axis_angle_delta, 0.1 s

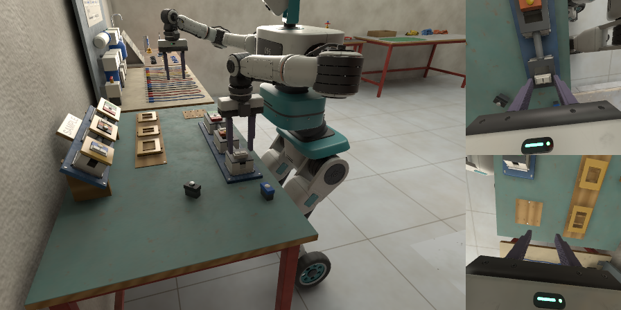R 428 -420 188, 0 0 -100, 100 -3 0, 62. L 325 208 94, 0 0 -100, -100 4 0, 55. Base. Camera 595 950 508, -27 -83 -49, -95 32 -1

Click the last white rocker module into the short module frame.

right position: 0.0 0.0 0.0
left position: 0.0 0.0 0.6
base: 0.0 0.0 0.0
